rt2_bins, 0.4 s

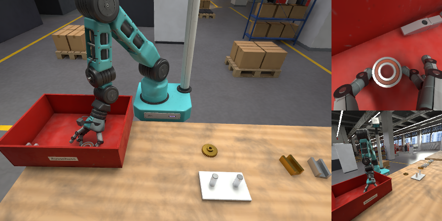R 382 -245 21, 56 -32 -77, -41 -91 8, 48, tips 0 -32 121, 19 65 122, 0 31 123, -19 68 121. Camera 824 60 583, -77 1 -64, -2 100 3

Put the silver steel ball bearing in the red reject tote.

0 127 128 137 127 128 130 125 128 123 128 128 129 127 128 133 127 128 128 128
